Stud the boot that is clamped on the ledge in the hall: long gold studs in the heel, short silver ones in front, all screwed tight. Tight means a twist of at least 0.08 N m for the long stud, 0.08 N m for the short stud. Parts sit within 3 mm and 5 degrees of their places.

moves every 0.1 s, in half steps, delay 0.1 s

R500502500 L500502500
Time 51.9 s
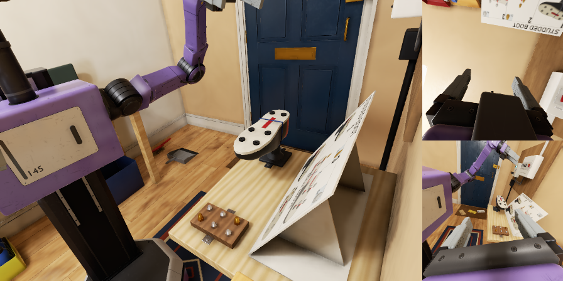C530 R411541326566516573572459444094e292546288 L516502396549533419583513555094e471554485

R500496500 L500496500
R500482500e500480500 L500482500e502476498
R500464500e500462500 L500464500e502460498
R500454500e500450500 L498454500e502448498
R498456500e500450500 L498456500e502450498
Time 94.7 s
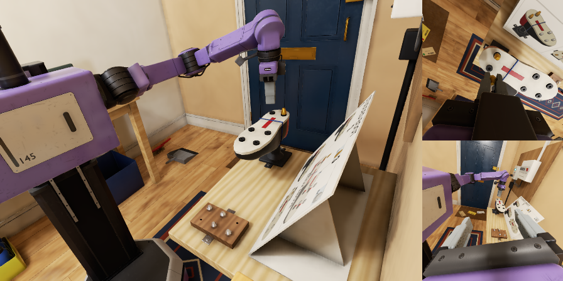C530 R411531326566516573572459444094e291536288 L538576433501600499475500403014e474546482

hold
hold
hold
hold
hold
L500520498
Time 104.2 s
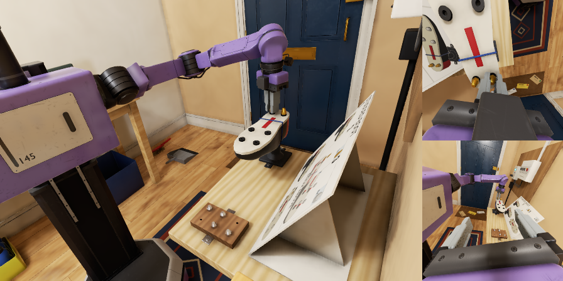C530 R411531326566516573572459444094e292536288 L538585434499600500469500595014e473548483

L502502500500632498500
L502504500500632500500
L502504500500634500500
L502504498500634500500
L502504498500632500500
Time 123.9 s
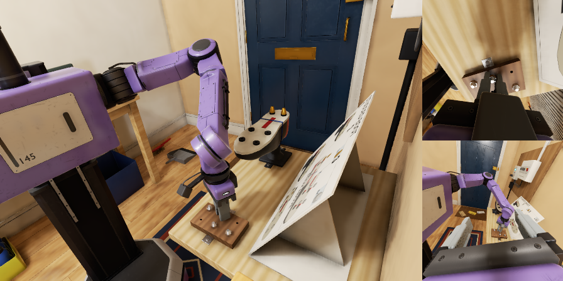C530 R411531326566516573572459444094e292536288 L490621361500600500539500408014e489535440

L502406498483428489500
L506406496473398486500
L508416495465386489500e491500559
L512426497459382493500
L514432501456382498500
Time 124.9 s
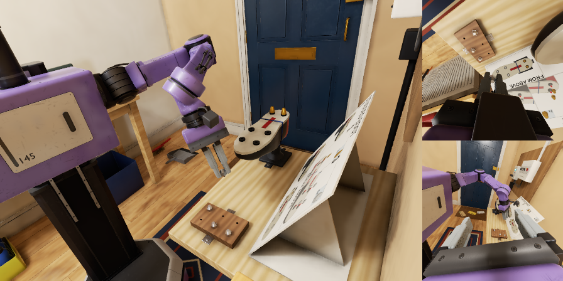C530 R411531326566515573572459444094e292536288 L495586362531591471587486547014e484535463

L533462529456384530500
L535468535459384534500
L537472537459384534500
L540478541459384534500
L542482541459384534500
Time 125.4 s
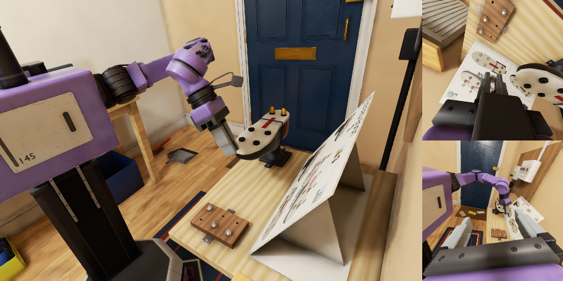C530 R411531326566515573572459444094e292536288 L503577370537588471514525596014e481538470

L542488543463384535500
L542494545467384537500
L542500547471382541500
L540502549475382542500
L540504551482382544500
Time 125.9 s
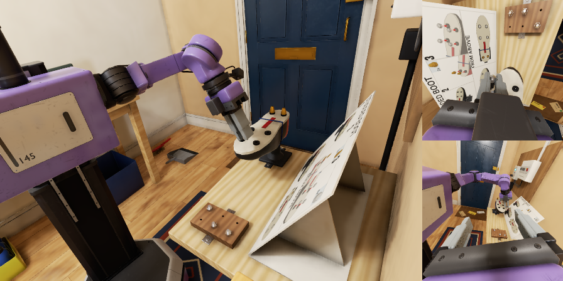C530 R411531326566515573572459444094e291536288 L512575380535592480427540556014e479540473

L541506553486382543500
L543508553492382543500
L543508555495382541500
L543506555501388538500
L543504553505400532500e509500483
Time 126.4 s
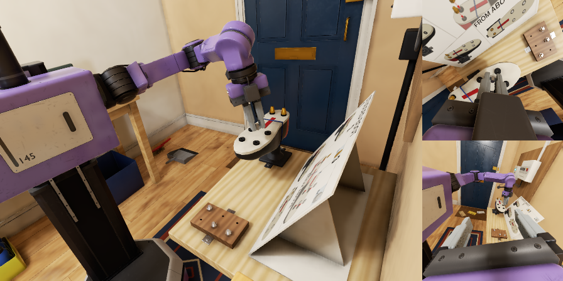C530 R411531326566516573572459444094e291536288 L522576392513599494406511468014e481538470

L536504545506426524500e507498485
L529504534503452514500e503502494
L518502519502476506500
hold
hold
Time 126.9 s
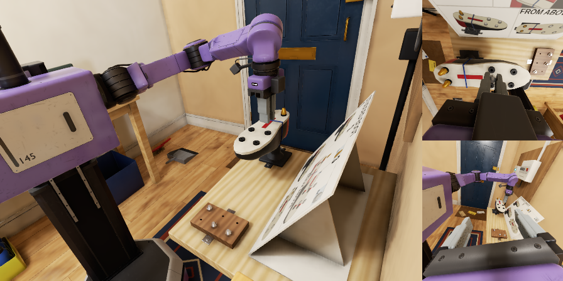C530 R411531326566516573572459444094e292536288 L528576401500600500430500429014e482538468

L500502500500500500500
hold
hold
hold
L498502500
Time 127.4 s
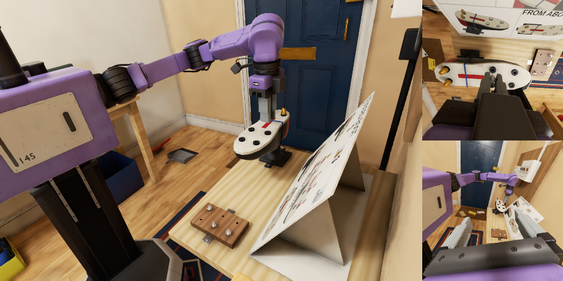C530 R411531326566516573572459444094e291536288 L528576401500600500430500429014e482539468

hold
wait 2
L500518500
L500534498
L498544498
L500540500500500498500
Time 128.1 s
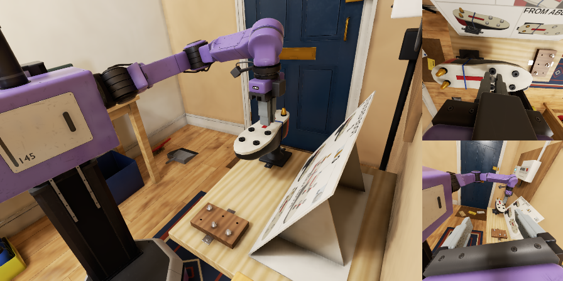C530 R411531326566516573572459444094e291536288 L528581401500600500430500429014e482540469

L500530500
L500518500
L498510500
L498508500500504500500
L498506500500526500500
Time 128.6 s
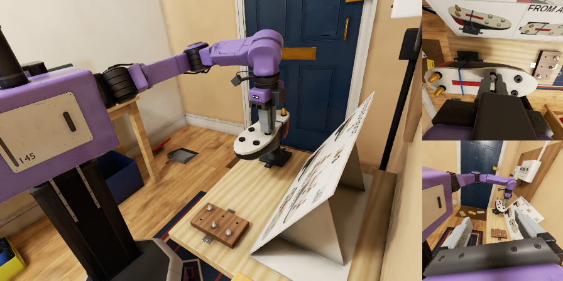C530 R411531326566516573572459444094e292536288 L528584401501600500430501429014e481541470

L498506500500554500500
L498506500500588502500
L498506500500612502500
L498506500502628500500
L498506500502632500500
